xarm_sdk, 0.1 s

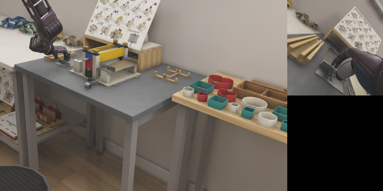R 469 37 843, 44 -3 -90, 90 -4 44, 14, tips 12 26 104, 17 53 105, 3 52 105, -11 53 102, -23 54 91. Base. Camera -628 -1287 1415, 75 53 -40, 61 -79 8
arm.set_servo_cartesian([469.4, 37.1, 843.3, 154.0, 0.3, 87.0])
arm.set_gripper_position(146)
arm.move_thumb(12.5, 26.0, 104.5)
arm.move_index(17.3, 52.6, 105.3)
arm.move_middle(3.2, 52.2, 105.0)
arm.move_ring(-10.7, 52.6, 102.2)
arm.move_little(-23.0, 54.0, 91.4)
base.move(0.0, 0.0, 0.0)

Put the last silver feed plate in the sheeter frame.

arm.set_servo_cartesian([468.7, 37.0, 838.3, 154.1, 0.3, 87.1])
arm.set_gripper_position(145)
arm.move_thumb(12.6, 25.9, 104.4)
arm.move_index(17.3, 52.5, 105.3)
arm.move_middle(3.3, 52.3, 105.0)
arm.move_ring(-10.6, 52.7, 102.2)
arm.move_little(-23.1, 54.0, 91.4)
base.move(-0.1, 0.1, 0.0)
